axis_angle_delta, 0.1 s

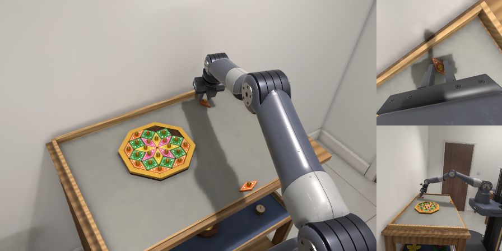R 787 -216 38, 39 -12 -91, -31 -95 0, 24. Base. Camera -41 414 831, 61 -41 -67, -53 -85 4

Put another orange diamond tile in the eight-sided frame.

position: 0.0 0.0 -0.6; rotation: -0.24 -0.97 -0.03 0.1
base: 0.0 0.0 0.0
